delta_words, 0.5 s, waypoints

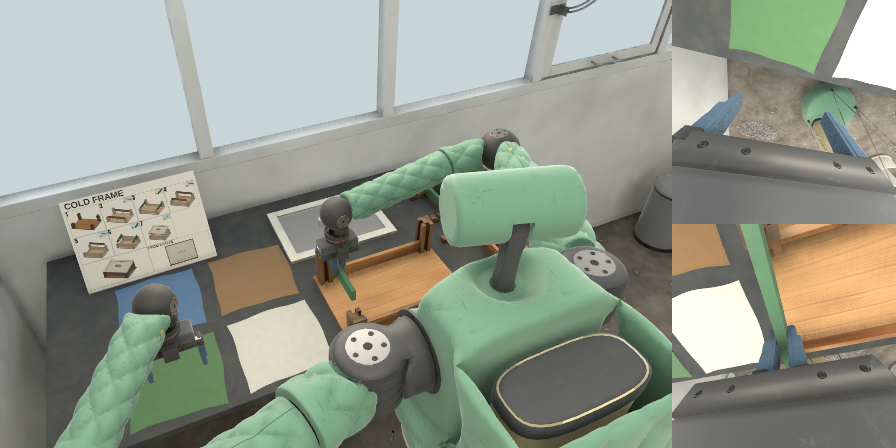R -21 1072 1097, 0 100 0, 92 0 39, 11. L -384 1003 721, 1 100 0, 92 0 39, 110. Base. Camera 1235, -2 63 77, 100 3 0

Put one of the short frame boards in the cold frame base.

R right 1 down 14 away 1 tipaway 0 close 11 L right 0 B500500500
